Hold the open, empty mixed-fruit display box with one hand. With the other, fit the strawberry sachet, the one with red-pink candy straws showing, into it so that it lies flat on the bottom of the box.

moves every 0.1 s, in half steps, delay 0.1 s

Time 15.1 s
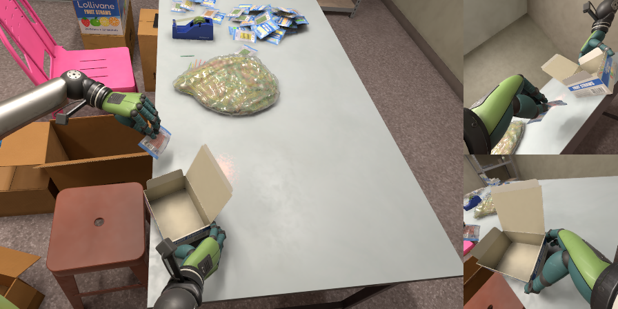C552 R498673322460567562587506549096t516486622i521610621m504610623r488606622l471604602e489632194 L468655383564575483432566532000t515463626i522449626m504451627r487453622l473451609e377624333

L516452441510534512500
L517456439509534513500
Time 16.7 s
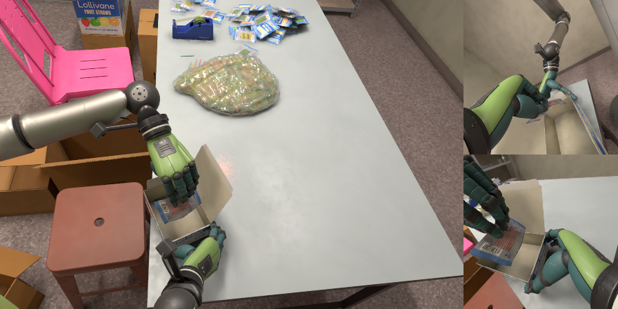C552 R498673322460567562587506549096t516486622i521610621m504610623r488606622l471604602e489632194 L490648333527591469456540580000t515463625i522449626m504451627r487453622l473451609e394622337

hold
hold
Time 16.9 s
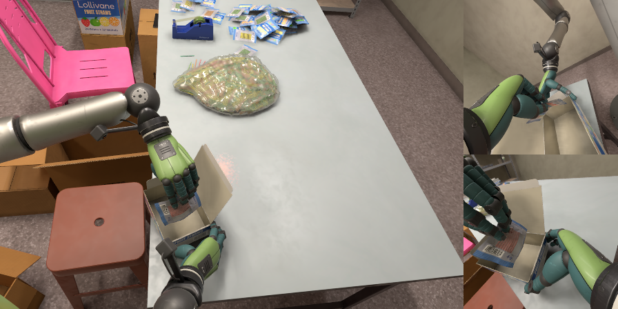C552 R498673322460567562587506549096t516486622i521610621m504610623r488606622l471604602e489632194 L490649332527591469456540580000t515463625i522449626m504451627r487453622l473451609e394623336

hold
hold
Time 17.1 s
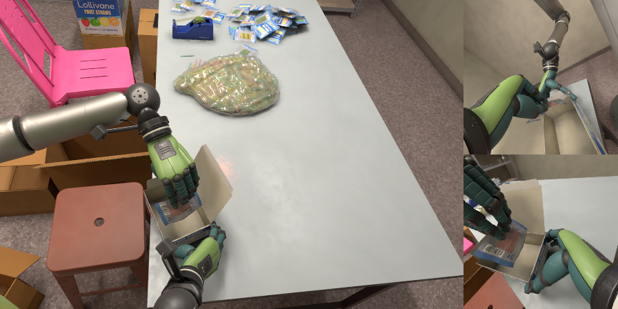C552 R498673322460567562587506549096t516486622i521610621m504610623r488606622l471604602e489632194 L490649332527591469456540580000t515462625i522449626m504451627r487453622l473451609e394623336

L504510500495504506500
L510522498492506512500
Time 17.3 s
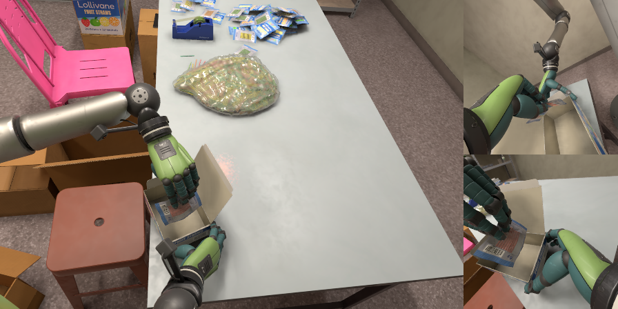C552 R498672322460567562587506549096t516486622i521610621m504610623r488606622l471604602e489632194 L490650332525591468456541580000t515462625i522449626m504451627r487453622l473451609e395622337

L509532496
L502538496
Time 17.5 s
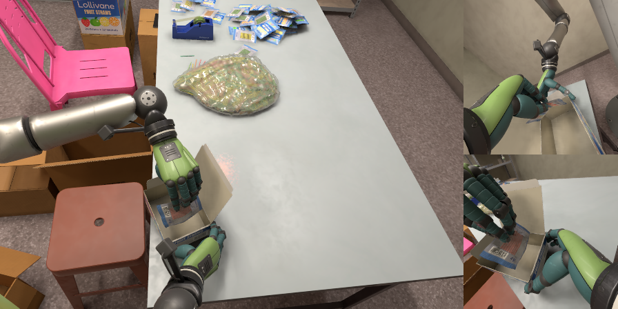C552 R498673322460567562587506549096t516486622i521610621m504610623r488606622l471604602e489632194 L491652332521591465456541580000t515462625i522449626m504451627r487453622l473451609e398622337

L500548496
L503552495
